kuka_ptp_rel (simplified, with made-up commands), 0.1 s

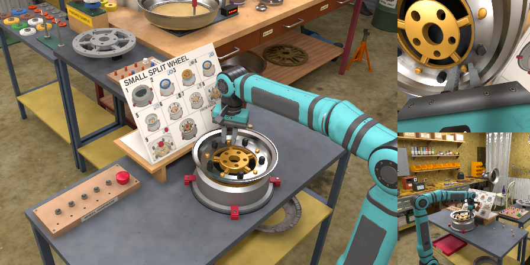R joints -11 -7 107 0 80 56, 578 103 96, 0 0 -100, 70 71 0, 22. Base. Camera -378 736 986, 70 -38 -60, -46 -89 2

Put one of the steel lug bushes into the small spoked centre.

PTP_REL {A1 -0.08, A2 -0.06, A3 -0.78, A4 0.00, A5 0.84, A6 0.08}
GRIP(27.7)
